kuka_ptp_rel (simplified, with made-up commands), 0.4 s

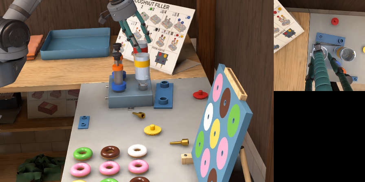R joints 44 -87 39 82 -27 45 -5, 591 219 195, 37 12 -92, 70 -69 19, 60. Torso joints 800. Camera 553 -1496 764, 1 91 -41, 100 -3 -4

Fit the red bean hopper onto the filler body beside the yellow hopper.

PTP_REL {A1 0.43, A2 -0.40, A3 1.21, A4 0.31, A5 0.01, A6 -1.72, A7 1.08}
GRIP(55.6)
